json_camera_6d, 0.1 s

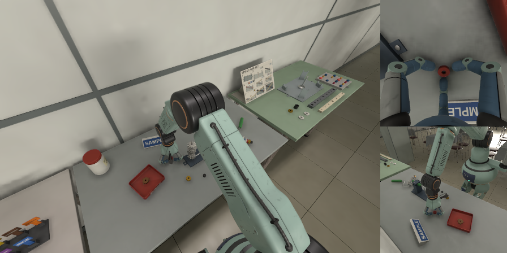R -108 183 868, 0 69 72, -95 -22 21, 36, tips 0 -26 132, 22 13 132, -22 13 132. Base. Camera 755, 0 -69 -73
{"arm": {"position": [-0.108, 0.183, 0.868], "rotation": [-0.304, 0.688, -0.658, -0.953, -0.217, 0.213], "gripper": 0.036, "thumb": [0.000, -0.026, 0.132], "index": [0.022, 0.013, 0.132], "middle": [-0.022, 0.013, 0.132]}, "base": [0.000, 0.000, 0.000]}

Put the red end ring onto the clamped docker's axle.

{"arm": {"position": [-0.108, 0.184, 0.869], "rotation": [-0.304, 0.688, -0.659, -0.953, -0.216, 0.214], "gripper": 0.027, "thumb": [0.000, -0.021, 0.132], "index": [0.018, 0.011, 0.132], "middle": [-0.018, 0.011, 0.132]}, "base": [0.000, 0.000, 0.000]}
